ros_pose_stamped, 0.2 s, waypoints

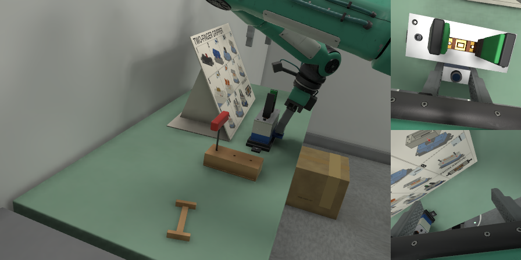R 658 -126 1029, 0 0 -100, 0 -100 0, 110. L 420 69 857, 26 10 -96, 35 -94 -1, 39. Camera 27 927 1217, 58 -71 -41, -74 -67 12
right_pose: {position: {x: 0.6584, y: -0.1264, z: 1.0289}, orientation: {x: -1.000, y: 0.000, z: 0.002, w: 0.001}}
right_gripper: {position: 0.1100}
left_pose: {position: {x: 0.4195, y: 0.0690, z: 0.8570}, orientation: {x: -0.974, y: -0.174, z: -0.140, w: 0.028}}
left_gripper: {position: 0.0390}

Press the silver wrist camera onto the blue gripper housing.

right_pose: {position: {x: 0.6584, y: -0.1264, z: 1.0288}, orientation: {x: -1.000, y: 0.000, z: 0.002, w: 0.000}}
left_pose: {position: {x: 0.4191, y: 0.0693, z: 0.8552}, orientation: {x: -0.975, y: -0.174, z: -0.139, w: 0.028}}
left_gripper: {position: 0.0005}
